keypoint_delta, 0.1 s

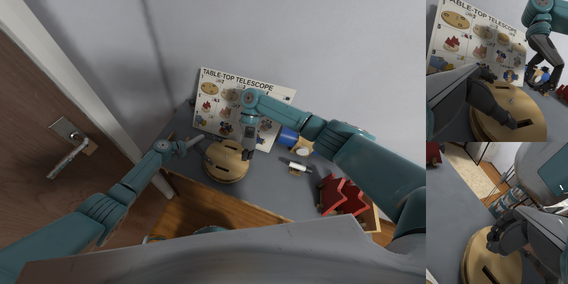R 136 551 314, -1 100 -1, -17 -1 -99, 24, tips 16 26 124, 24 65 125, 6 66 125. L 12 578 339, 85 45 -28, -34 7 -94, 96, tips 15 13 123, 24 -106 124, 6 -106 126. Base. Camera 654, 0 83 56, 100 0 0

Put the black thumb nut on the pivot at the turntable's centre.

R451500511487499486514500516t501513497i499493498m500492497 L500500500t500500500i500500500m500500500 B500500500
